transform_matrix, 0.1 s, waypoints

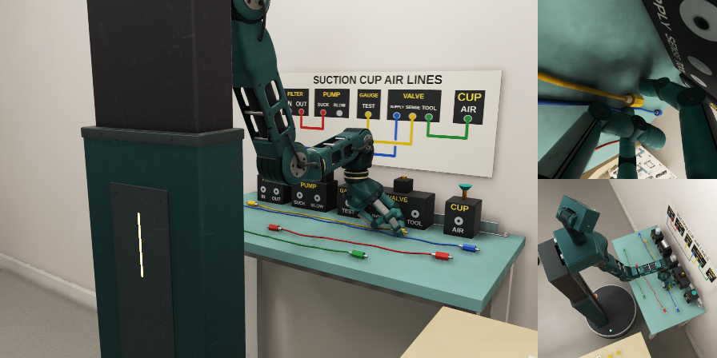R 476 -197 7, 10 -66 -74, 11 -74 67, 36, tips 0 30 106, 21 12 152, -21 12 152. Base. Camera -672 -518 376, 84 50 -20, 51 -86 0
matrix: 0.989 0.109 0.101 0.476 0.149 -0.737 -0.660 -0.197 0.002 0.667 -0.745 0.007; gripper: 0.036; thumb: 0.000 0.030 0.106; index: 0.021 0.012 0.152; middle: -0.021 0.012 0.152
base: 0.000 0.000 0.000

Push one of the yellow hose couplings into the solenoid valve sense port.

matrix: 0.989 0.110 0.101 0.476 0.149 -0.737 -0.659 -0.197 0.002 0.667 -0.745 0.006; gripper: 0.010; thumb: 0.000 0.029 0.106; index: 0.004 0.002 0.145; middle: -0.005 0.002 0.145
base: 0.000 0.000 -0.001
